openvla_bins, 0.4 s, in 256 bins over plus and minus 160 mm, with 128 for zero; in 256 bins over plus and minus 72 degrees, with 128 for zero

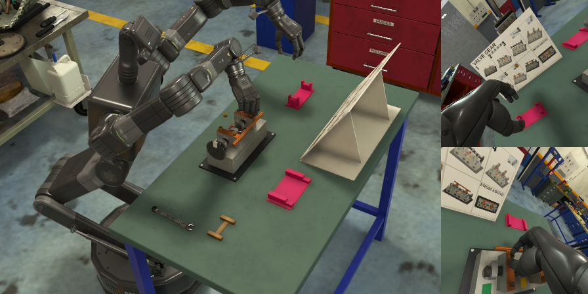R 102 -114 1812, 7 74 66, 50 55 -67, 1, tips 14 36 124, 17 57 125, 6 45 63, -10 42 56, -22 42 51. L 241 -334 1935, 7 74 67, -81 -34 47, 46, tips 14 -16 125, 24 -76 125, 6 -77 125, -10 -40 66, -21 -39 59. Camera 2119, -7 -74 -67

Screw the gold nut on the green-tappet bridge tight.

127 129 128 134 184 179 0 128 128 128 127 128 128 128 128 128 128 130 127 128 128 128 128 128 128 128 128 128 123 128 128 128 128 128 128 128 128 128 128 128 128 128 128 128
